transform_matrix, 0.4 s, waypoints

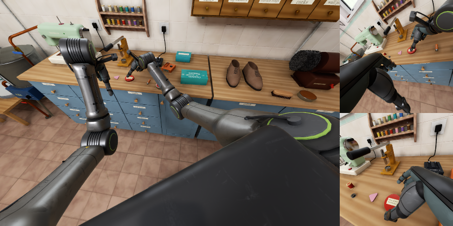R 926 -108 72, 36 60 -71, 86 -50 1, 66, tips 18 -2 148, 18 112 149, 7 52 88, -12 48 78, -25 46 71. L 704 43 155, 0 0 -100, -100 0 0, 114, tips 18 13 147, 25 -124 148, 5 -124 149, -15 -125 145, -33 -123 122. Camera 125 -33 544, 55 -27 -79, -43 -90 0
right matrix: 0.353 0.864 0.358 0.926 0.621 -0.503 0.601 -0.108 0.699 0.010 -0.715 0.072; gripper: 0.066; thumb: 0.018 -0.002 0.148; index: 0.018 0.112 0.149; middle: 0.007 0.052 0.088; ring: -0.012 0.048 0.078; little: -0.025 0.046 0.071
left matrix: 0.001 -1.000 -0.003 0.704 -1.000 -0.001 0.001 0.043 -0.001 0.003 -1.000 0.155; gripper: 0.114; thumb: 0.018 0.013 0.147; index: 0.025 -0.124 0.148; middle: 0.005 -0.124 0.149; ring: -0.015 -0.125 0.145; little: -0.033 -0.123 0.122

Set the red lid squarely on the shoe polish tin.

right matrix: 0.353 0.864 0.358 0.932 0.622 -0.503 0.601 -0.096 0.699 0.010 -0.715 0.033; gripper: 0.059; thumb: 0.018 0.002 0.148; index: 0.018 0.106 0.149; little: -0.026 0.046 0.071
left matrix: 0.001 -1.000 -0.002 0.704 -1.000 -0.001 0.000 0.043 0.000 0.002 -1.000 0.155
